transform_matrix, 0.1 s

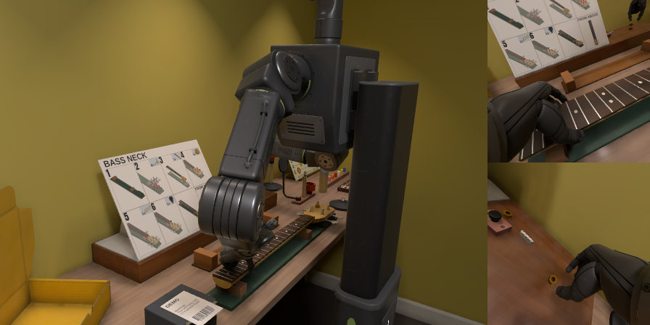R 546 -362 52, 0 0 -100, 100 7 0, 17, tips 12 19 105, 12 60 105, 6 36 62, -8 34 56, -18 33 50. L 198 126 4, 2 -44 -90, -100 -5 0, 34, tips 13 -8 104, 13 -71 106, 5 -38 53, -8 -36 47, -18 -35 43. Base. Camera -350 892 525, 56 -79 -24, -81 -59 3
right matrix: -0.066 0.998 -0.002 0.546 0.998 0.066 -0.002 -0.362 -0.002 -0.002 -1.000 0.052; gripper: 0.017; thumb: 0.012 0.019 0.105; index: 0.012 0.060 0.105; middle: 0.006 0.036 0.062; ring: -0.008 0.034 0.056; little: -0.018 0.033 0.050
left matrix: 0.043 -0.999 0.018 0.198 -0.897 -0.047 -0.439 0.126 0.440 0.003 -0.898 0.004; gripper: 0.034; thumb: 0.013 -0.008 0.104; index: 0.013 -0.071 0.106; middle: 0.005 -0.038 0.053; ring: -0.008 -0.036 0.047; little: -0.018 -0.035 0.043
base: 0.000 0.000 0.000

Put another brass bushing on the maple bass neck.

right matrix: -0.084 0.997 0.000 0.550 0.996 0.084 -0.010 -0.357 -0.010 -0.001 -1.000 0.035; middle: 0.005 0.036 0.062; little: -0.017 0.033 0.050
left matrix: 0.043 -0.999 0.016 0.198 -0.897 -0.046 -0.439 0.127 0.439 0.005 -0.898 0.005; gripper: 0.019; thumb: 0.014 -0.023 0.104; index: 0.013 -0.056 0.104
